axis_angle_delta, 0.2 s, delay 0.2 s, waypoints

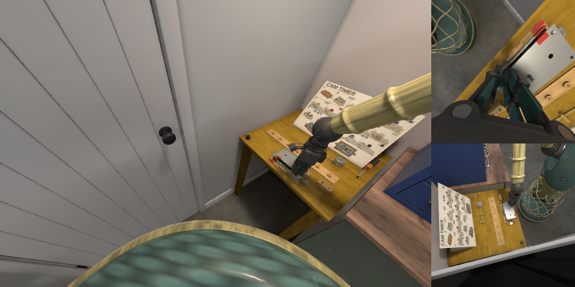R 557 -289 870, 0 0 -100, 93 -37 0, 15. Camera 130 13 1414, 69 12 -72, 17 -98 0

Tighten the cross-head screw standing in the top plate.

position: -0.7 0.0 -0.1; rotation: 0.00 0.00 1.00 27.5
